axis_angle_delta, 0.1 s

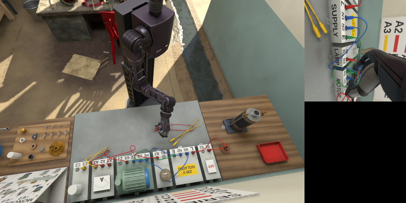R 427 -303 142, -16 -67 -73, 97 -23 0, 21, tips 13 16 90, 14 63 91, 5 36 62, -9 34 56, -18 33 50. Base. Camera 557 -518 1026, -31 33 -89, 68 73 3

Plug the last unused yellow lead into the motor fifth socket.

position: 0.1 -0.1 -0.1; gripper: 2.1; index: 0.0 0.0 0.0; middle: 0.0 0.0 0.0; ring: 0.0 0.0 0.0; little: -0.1 0.0 0.0
base: 2.9 4.1 0.0
